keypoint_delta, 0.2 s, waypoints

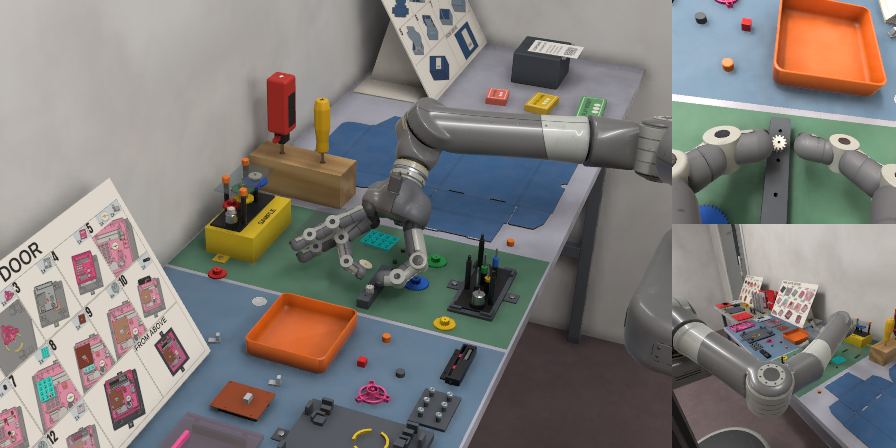R 64 964 1478, -35 63 -69, -92 -11 37, 16, tips 0 -21 158, 30 124 157, 0 18 160, -30 124 157. Base. Camera 1002, 1 50 86, 100 -1 0

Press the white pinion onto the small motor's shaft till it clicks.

R500457492493515517494512518t500500500i500500500m500500500r500500500 B500500500
